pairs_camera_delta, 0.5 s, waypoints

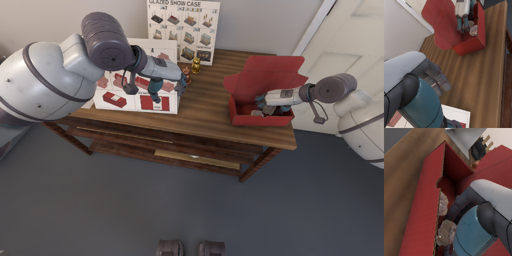R 352 -87 695, 13 23 96, -93 -31 20, 46, tips 21 22 153, 30 86 155, 6 92 154. L -85 -120 540, -9 40 91, -86 43 -27, 62, tips 21 -17 153, 30 -100 155, 5 -100 155. Base. Camera 1344, 0 -54 -84

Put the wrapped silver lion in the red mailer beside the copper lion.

R: position x=-1 y=-10 z=-19 rotation rx=+0.0 ry=+0.1 rz=-0.1 grip=+8 thumb thumb_x=+0 thumb_y=-5 thumb_z=+0 index index_x=+0 index_y=+6 index_z=+0 middle middle_x=+0 middle_y=+6 middle_z=+0 | L: position x=-101 y=-13 z=+8 rotation rx=-0.1 ry=-3.5 rz=-6.1 grip=+30 thumb thumb_x=+0 thumb_y=+15 thumb_z=+0 index index_x=+0 index_y=-14 index_z=+0 middle middle_x=+0 middle_y=-14 middle_z=+0 | base forward=+0 left=+0 turn_left=+0.0
